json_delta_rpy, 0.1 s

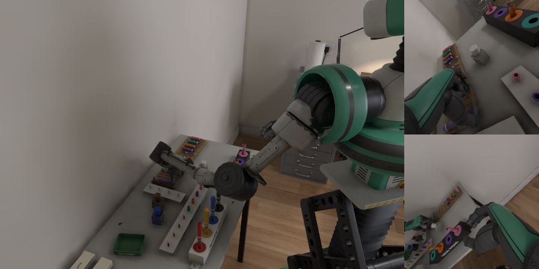R 472 106 104, -42 86 -30, 87 29 -40, 26, tips 15 27 124, 24 67 125, 6 68 125, -10 40 67, -21 39 60. L 386 515 15, -1 0 -100, -79 62 1, 31, tips 15 -15 107, 16 -79 108, 6 -44 74, -10 -40 66, -22 -39 59. Base. Camera -564 687 840, 81 -23 -54, -27 -96 0

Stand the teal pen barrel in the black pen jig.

{"left": {"position": {"x": 4.2, "y": 4.9, "z": -0.4}}}
